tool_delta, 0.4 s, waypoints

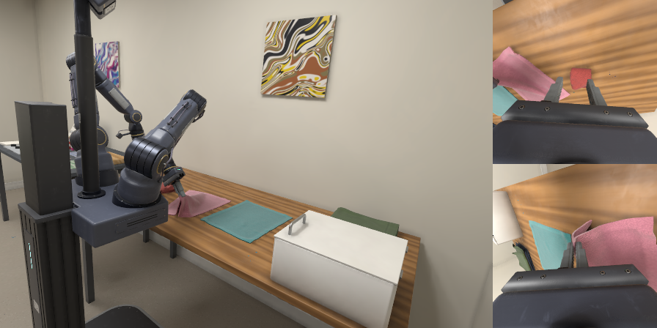R -264 446 1180, 52 79 -32, -67 62 41, 5. L -524 339 1396, 17 98 11, -55 0 83, 46. Base. Camera 550, 2 23 97, 100 -8 0

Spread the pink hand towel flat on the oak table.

R500507507500500500501 L500500500 B500500500
